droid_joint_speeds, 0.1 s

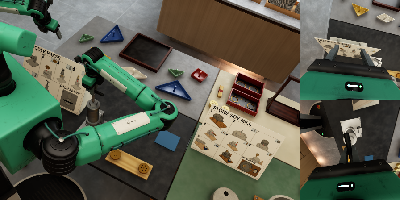R joints 83 18 -82 118 -94 99 -8, 423 12 370, 1 -1 -100, 96 29 0, 13. L joints 118 80 -111 131 75 -84 -109, 485 403 425, 36 14 -92, 34 -94 -1, 72. Torso joints 793. Base. Camera -114 -615 1337, 56 33 -76, 66 -73 17

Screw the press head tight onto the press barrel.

[-0.05, 0.00, -0.05, 0.00, -0.08, -0.04, -0.01, 1.00, 0.00, 0.01, 0.00, 0.00, 0.00, 0.00, -0.01, 0.35, 0.000, 0.000, 0.000, 0.00]
